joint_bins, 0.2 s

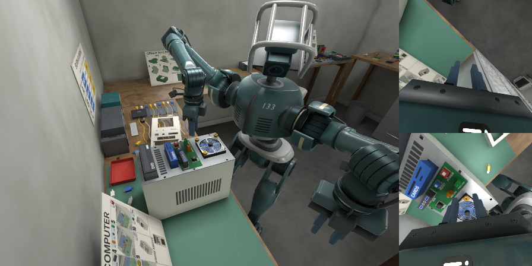R joints 144 32 -118 115 -47 77 125, 347 -107 309, 0 1 -100, -85 -53 0, 33. L joints 128 70 -103 99 107 -111 38, 400 390 326, 0 0 -100, -14 99 0, 27. Torso joints 337. Base. Camera 754 350 759, -55 -57 -60, -73 68 2

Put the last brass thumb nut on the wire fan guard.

118 149 130 119 118 146 70 76 128 128 128 128 128 128 128 62 128 128 128 128
